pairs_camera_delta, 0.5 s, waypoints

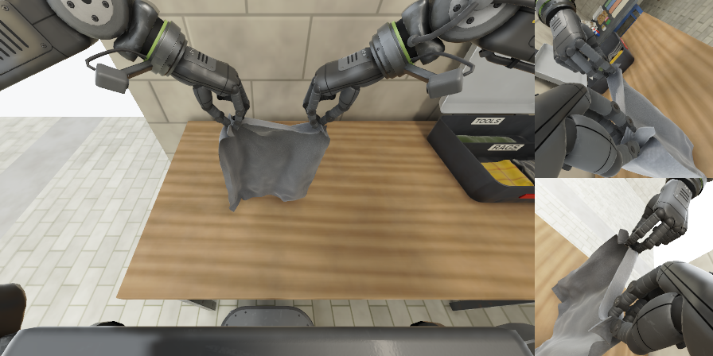R 93 -101 345, -9 51 86, -98 -20 2, 0, tips 13 37 102, 20 47 105, 4 45 104, -8 36 47, -18 35 43. L -67 -100 345, 9 52 85, -99 12 4, 0, tips 15 -37 102, 21 -49 105, 4 -48 104, -8 -36 47, -18 -35 43. Base. Head 0 52. Camera 549, 0 -61 -79

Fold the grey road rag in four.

R: position x=+12 y=+48 z=+13 rotation rx=-3.9 ry=-0.8 rz=+0.0 thumb thumb_x=+2 thumb_y=+13 thumb_z=-6 index index_x=-2 index_y=-10 index_z=-4 middle middle_x=+0 middle_y=-7 middle_z=-3 ring ring_x=+0 ring_y=+0 ring_z=+0 little little_x=+1 little_y=-1 little_z=+1 | L: position x=+8 y=+47 z=+14 rotation rx=-3.7 ry=+4.0 rz=+4.7 thumb thumb_x=+0 thumb_y=-12 thumb_z=-5 index index_x=-2 index_y=+10 index_z=-4 middle middle_x=+0 middle_y=+6 middle_z=-4 ring ring_x=+0 ring_y=+1 ring_z=+0 little little_x=+0 little_y=+1 little_z=+0 | base forward=+0 left=+0 turn_left=+0.0
